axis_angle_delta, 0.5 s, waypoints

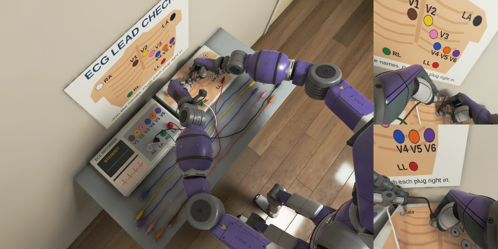R 719 -147 60, 13 57 -81, 97 -24 -1, 0, tips 18 40 124, 17 59 125, 7 45 63, -10 43 56. L 706 -91 150, 21 -76 -62, -97 -26 0, 0, tips 15 -39 125, 17 -51 126, 6 -45 62, -10 -43 55. Base. Camera 401 243 1054, 20 -21 -96, -75 -66 -1

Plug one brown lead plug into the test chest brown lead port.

right position: -0.2 0.0 -1.6; rotation: -0.51 0.85 0.11 0.8; gripper: 0.0; thumb: 0.1 2.7 -1.2; index: 0.4 -2.7 -1.3; middle: 0.0 0.0 0.0; ring: 0.0 0.0 0.0
left position: 0.1 0.0 -0.1; rotation: -0.14 0.98 -0.12 0.1; thumb: 0.2 -2.1 -0.8; index: 0.4 1.9 -0.8; middle: 0.0 0.0 0.0; ring: 0.0 0.1 0.1
base: 0.0 0.0 0.0
